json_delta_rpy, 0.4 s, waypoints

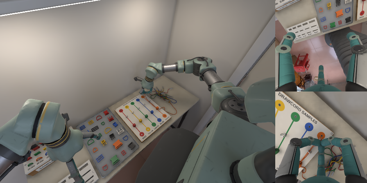R 533 -394 823, 20 9 -98, -7 -99 -11, 0, tips 0 -9 133, 8 4 131, -4 3 133. L 405 171 1071, 0 0 -100, 0 -100 0, 142, tips 0 82 147, 71 -41 147, -71 -41 147. Base. Camera 159 149 1537, 43 -54 -73, -78 -62 -1

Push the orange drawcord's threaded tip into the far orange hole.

{"right": {"position": {"x": -0.4, "y": -0.1, "z": -0.1}, "rotation": {"roll": 0.0, "pitch": 0.1, "yaw": 0.0}, "thumb": {"thumb_x": 0.0, "thumb_y": 2.6, "thumb_z": -1.9}, "index": {"index_x": -3.4, "index_y": -1.0, "index_z": -2.0}, "middle": {"middle_x": 4.7, "middle_y": -3.1, "middle_z": -3.4}}, "left": {"position": {"x": 0.1, "y": 0.2, "z": -0.2}}, "base": {"forward": -0.1, "left": -0.1, "turn_left": 0.0}}
